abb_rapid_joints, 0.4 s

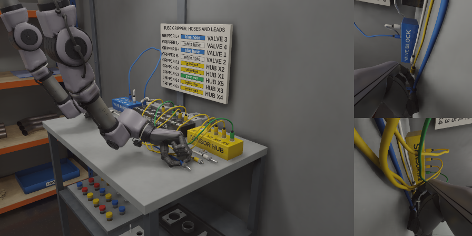R joints 7 -3 23 -107 -57 96, 382 -344 885, -8 -75 -65, 93 -29 22, 1, tips 14 33 108, 22 56 110, 5 44 67, -11 40 59, -27 38 54. L joints 9 -5 20 -110 -58 97, 390 317 885, -6 76 -65, -94 -26 -22, 2, tips 15 -33 108, 22 -56 109, 5 -44 67, -11 -40 59, -27 -38 54. Torso joints 766. Base. Camera -162 -927 1309, 63 71 -32, 75 -66 1
T_ROB_R: MoveAbsJ [7.5,-2.7,22.6,-107.3,-56.6,96.1], vmax, fine, tool0;
T_ROB_R: g_MoveTo 1.4;
T_ROB_R: Set_thumb [14.4,33.4,107.5];
T_ROB_R: Set_index [21.7,56.1,109.6];
T_ROB_R: Set_middle [5.0,43.5,67.0];
T_ROB_R: Set_ring [-11.4,40.0,59.1];
T_ROB_R: Set_little [-27.1,37.6,54.2];
T_ROB_L: MoveAbsJ [9.0,-4.6,19.9,-110.1,-57.7,96.7], vmax, fine, tool0;
T_ROB_L: g_MoveTo 2.5;
T_ROB_L: Set_thumb [15.0,-32.5,107.8];
T_ROB_L: Set_index [21.7,-56.2,109.2];
T_ROB_L: Set_middle [5.0,-43.9,66.9];
T_ROB_L: Set_ring [-11.5,-40.5,59.2];
T_ROB_L: Set_little [-27.3,-38.1,54.1];
Set_torso [765.7];
Set_base [0.0,0.0,0.0];

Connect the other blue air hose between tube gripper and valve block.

T_ROB_R: MoveAbsJ [-4.4,-3.4,45.5,-100.5,-51.6,83.1], vmax, fine, tool0;
T_ROB_R: g_MoveTo 0.0;
T_ROB_R: Set_thumb [16.2,39.7,105.7];
T_ROB_R: Set_index [20.7,49.1,105.9];
T_ROB_R: Set_middle [5.0,44.6,63.0];
T_ROB_R: Set_ring [-11.4,41.0,56.8];
T_ROB_R: Set_little [-27.2,38.9,51.7];
T_ROB_L: MoveAbsJ [-3.5,-5.4,43.7,-104.7,-52.2,84.5], vmax, fine, tool0;
T_ROB_L: g_MoveTo 0.0;
T_ROB_L: Set_thumb [15.9,-39.6,105.9];
T_ROB_L: Set_index [20.7,-50.2,106.2];
T_ROB_L: Set_middle [5.0,-44.9,63.0];
T_ROB_L: Set_ring [-11.5,-41.5,57.2];
T_ROB_L: Set_little [-27.4,-39.9,51.1];
